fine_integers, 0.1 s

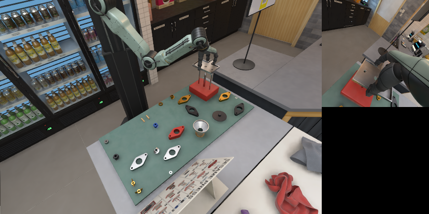R 328 518 1098, -5 -5 -100, -45 89 -2, 111, tips 18 12 152, 32 117 151, 5 166 137, -16 118 146. Base. Camera 1157 55 1685, -68 12 -72, 27 96 -10
32818,51798,109805,7067,-30002,533,11059,1805,1185,15249,3249,11665,15121,514,16642,13657,-1581,11798,14617,0,0,0

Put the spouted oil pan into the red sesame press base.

32850,51844,109585,6842,-30231,397,9580,1846,4381,15100,3173,9596,15350,589,16569,13679,-1597,10946,14750,8,0,-1
